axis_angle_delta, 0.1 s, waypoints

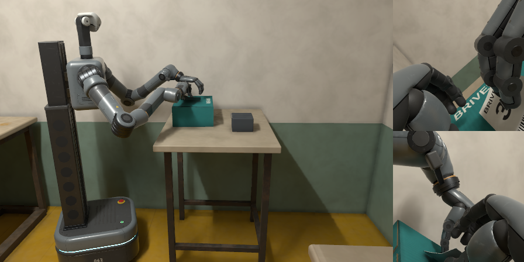R 564 9 959, 41 67 -62, 32 53 78, 28, tips 17 24 123, 25 69 125, 6 69 124, -15 69 121. L 652 59 950, 38 -23 -90, -77 46 -44, 45, tips 17 -8 124, 26 -69 124, 6 -69 124, -15 -70 121. Base. Camera 209 -1752 1318, 22 92 -31, 97 -24 -1

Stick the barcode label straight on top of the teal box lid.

right position: 0.5 0.9 -1.1; rotation: 0.03 -0.24 -0.97 0.4; gripper: 2.8; thumb: 0.0 0.0 0.1; index: 0.0 0.0 0.0; ring: 0.0 -0.1 0.0
left position: 1.8 -4.0 -0.3; rotation: 0.05 0.16 -0.99 7.8; gripper: 2.9; thumb: 0.1 -1.6 0.0; index: 0.0 0.0 0.0; middle: 0.0 -0.1 0.0; ring: 0.0 0.0 0.0
base: 0.0 0.0 0.0
